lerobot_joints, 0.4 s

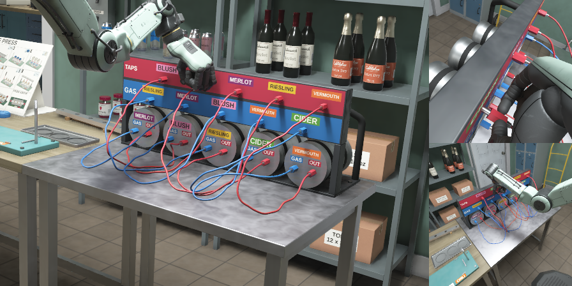R joints -11 41 70 -31 -98 96, 791 34 234, 29 15 -94, 7 -99 -14, 2, tips 22 40 129, 25 68 131, 8 53 83, -13 49 74. Torso joints 758. Base. Camera -730 -988 558, 82 51 -25, 54 -84 7
{"j1.pos": -10.9, "j2.pos": 41.5, "j3.pos": 69.9, "j4.pos": -31.3, "j5.pos": -98.0, "j6.pos": 95.7, "grip.pos": 2, "thumb_x.pos": 21.9, "thumb_y.pos": 39.5, "thumb_z.pos": 128.7, "index_x.pos": 25.0, "index_y.pos": 68.4, "index_z.pos": 131.2, "middle_x.pos": 8.4, "middle_y.pos": 52.6, "middle_z.pos": 83.0, "ring_x.pos": -13.3, "ring_y.pos": 49.5, "ring_z.pos": 73.6, "t1.pos": 758.3, "forward.pos": 0.0, "left.pos": 0.0, "turn_left.pos": 0.0}

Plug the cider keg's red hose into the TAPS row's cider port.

{"j1.pos": -11.4, "j2.pos": 41.2, "j3.pos": 70.3, "j4.pos": -32.2, "j5.pos": -97.6, "j6.pos": 99.0, "grip.pos": 0, "thumb_x.pos": 22.9, "thumb_y.pos": 48.5, "thumb_z.pos": 124.8, "index_x.pos": 26.0, "index_y.pos": 59.4, "index_z.pos": 126.2, "middle_x.pos": 8.4, "middle_y.pos": 52.6, "middle_z.pos": 81.8, "ring_x.pos": -13.3, "ring_y.pos": 49.5, "ring_z.pos": 73.3, "t1.pos": 758.3, "forward.pos": 0.0, "left.pos": 0.0, "turn_left.pos": 0.0}
